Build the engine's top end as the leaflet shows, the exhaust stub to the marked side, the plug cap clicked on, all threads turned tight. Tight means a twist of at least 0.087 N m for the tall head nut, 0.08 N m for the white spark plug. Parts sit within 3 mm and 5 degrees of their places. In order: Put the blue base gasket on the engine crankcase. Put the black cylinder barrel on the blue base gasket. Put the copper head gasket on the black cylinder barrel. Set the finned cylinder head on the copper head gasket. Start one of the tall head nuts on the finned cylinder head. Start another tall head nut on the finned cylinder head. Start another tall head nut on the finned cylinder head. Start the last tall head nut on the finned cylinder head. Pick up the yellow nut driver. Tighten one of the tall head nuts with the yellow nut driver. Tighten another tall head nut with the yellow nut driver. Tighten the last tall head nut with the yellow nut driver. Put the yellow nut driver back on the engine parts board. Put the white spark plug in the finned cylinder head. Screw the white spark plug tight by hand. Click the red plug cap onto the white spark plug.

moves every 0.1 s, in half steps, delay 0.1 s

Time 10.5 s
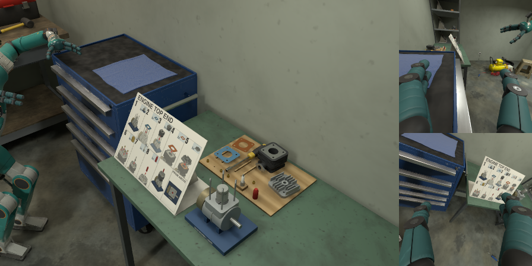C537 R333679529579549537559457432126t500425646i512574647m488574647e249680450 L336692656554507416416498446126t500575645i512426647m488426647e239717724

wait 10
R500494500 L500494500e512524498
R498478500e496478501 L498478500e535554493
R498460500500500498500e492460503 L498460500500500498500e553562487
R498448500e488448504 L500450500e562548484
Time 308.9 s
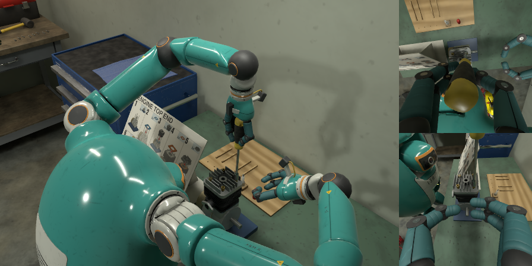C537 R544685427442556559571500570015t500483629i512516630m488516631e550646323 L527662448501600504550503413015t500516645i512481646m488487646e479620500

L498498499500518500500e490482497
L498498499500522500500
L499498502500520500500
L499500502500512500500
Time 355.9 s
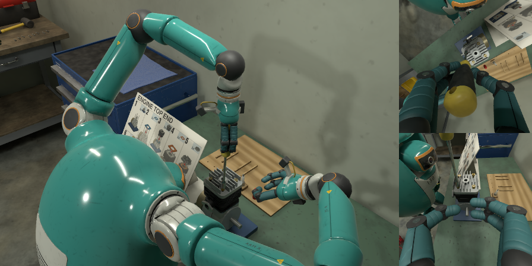C537 R544685427442556559571500570015t500483629i512516630m488516631e550645323 L518662441499600495492505600017t500517645i512483646m488483647e461596492

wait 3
L500500500
hold
L500502500
L500504500
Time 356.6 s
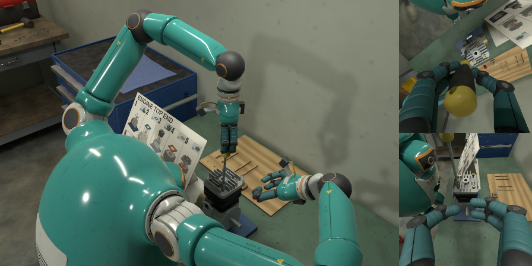C537 R544685427442556559571500570015t500483629i512516630m488516631e550645323 L518663441499600495492505600017t500517645i512483646m488483647e461597492

L500506500
L498506499
L498506499
L500506500
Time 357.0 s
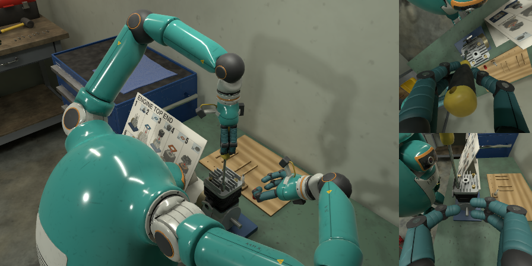C537 R544685427442556559571500570015t500483629i512516630m488516631e550645323 L518664441499600495492504600017t500517645i512483646m488483647e461597492

L502506501
L500506500
L500506500
hold
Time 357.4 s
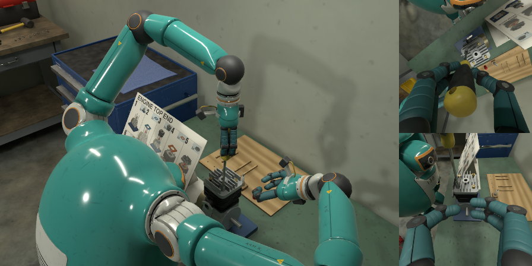C537 R544685427442556559571500570015t500483629i512516630m488516631e550645323 L518665441499600495492505600017t500517645i512483646m488483647e461597492

L500500500
hold
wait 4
L500500500500508500500
L500500500502546501500t500485494i500511496
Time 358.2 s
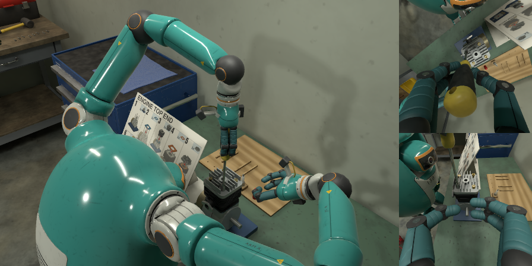C537 R544685427442556559571500570015t500483629i512516630m488516631e550645323 L518665441499600495493505600017t500517645i512483646m488483647e461597492

L502500499502586501500
L505500497502606501500
L503502497502610501500m500514494
L501502496502610501500i500510497
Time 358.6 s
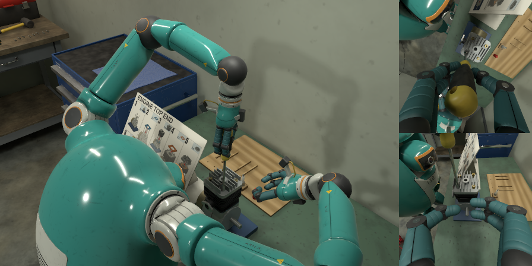C537 R544685427442556559571500570015t500483629i512516630m488516631e550645323 L518665441497600497553504585017t500517645i512483646m488483646e466602495

L501502496501610502500t500486495
L501502496501612502500
L499502498502612501500t500485494
L497502497502610501500
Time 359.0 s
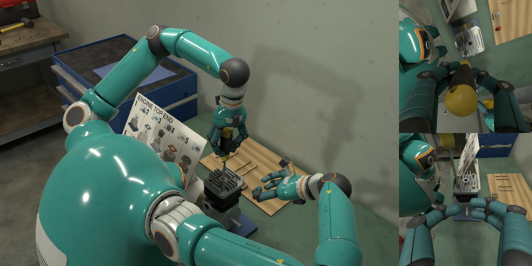C537 R544685427442556559571500570015t500483629i512516630m488516631e550645323 L518665440495600500598504519017t500518645i512483646m488483646e472609498

L497502497502610501500e518524503
L497502497501610502500
L497502497501610502500
L496502499502612501500
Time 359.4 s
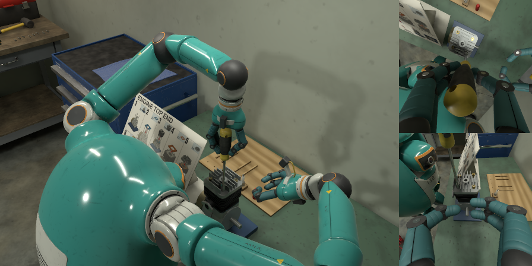C537 R544685427442556559571500570015t500483629i512516630m488516631e550645323 L518665439497600503581504442017t500517645i512483646m488483646e476615499

L496502501502612501500
L496502501501610502500e500506506
L496502501501610502500
L495502503502610501500e495502509
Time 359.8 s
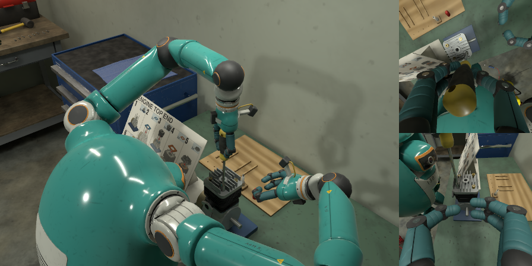C537 R544685427442556559571500570015t500483629i512516630m488516631e550645323 L517665440500600504513504401017t500517645i512483646m488483646e479620500

L497502503502612501500e497502512
L499502504502612501500
L499502504501610502500e499510512
L499502504501610502500i500512496m500515494e497508512
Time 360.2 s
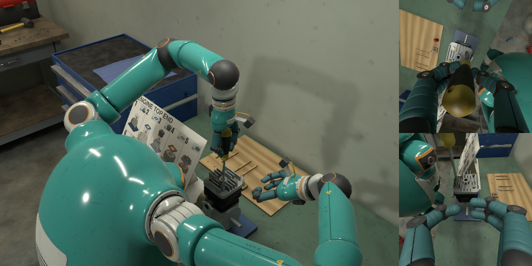C537 R544686427442556559571500570015t500483629i512516630m488516631e550645323 L517665440504600502436504423017t500517645i512483646m488483646e479622503

L500502506502612501500e497506512
L503502505502612501500e499510512
L503502505501610502500e502512509
L503502503501610502500e500508506
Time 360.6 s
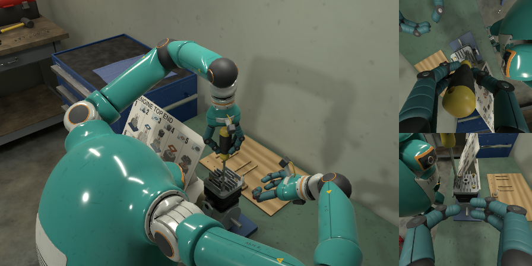C537 R544686427442556559571500570015t500483629i512516630m488516631e550644323 L517665441505600499400505494017t500517645i512483646m488483646e478623505

L503502503502604501500
L501502502502566501500
L502502501500524500500
hold
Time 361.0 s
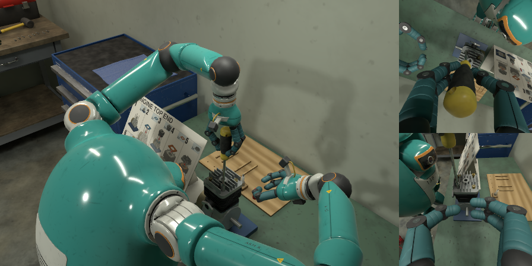C537 R544685427442556559571500570015t500483629i512516630m488516631e550644323 L517665441503600497414504551017t500517645i512483646m488483646e479626506

L500502500
L500500500500500500500
hold
hold
hold
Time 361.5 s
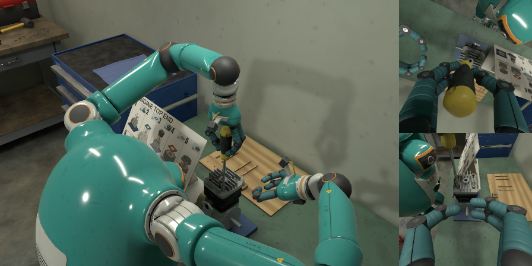C537 R544685427442556559571500570015t500483629i512516630m488516631e550644323 L517665441503600496415505552017t500517645i512483646m488483646e479626506

L500500500500500500500
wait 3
Lt500486495i500511496m500514495
L500502500500498500500t500493498i500505498m500507498
L500504500500490500500t500501500i500499500m500499500
L500504500502454501500t500501500i500498500m500498500
L498502499502416501500t500503500i500497500m500497500
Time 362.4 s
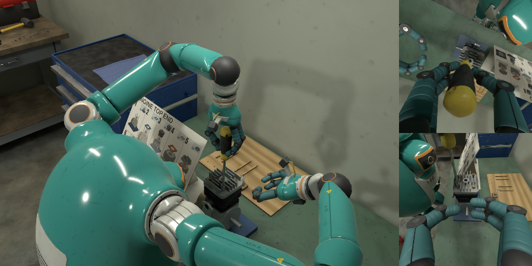C537 R544685427442556559571500570015t500483629i512516630m488516631e550644323 L517665441503600496413504550019t500518645i512482646m488482647e479626506

L499500498500398500500t500503500i500496500m500497500
L499500496498396499500t500505500i500495500m500496500e484464489
L501500496498394499500t500504500
L501498496498394501500
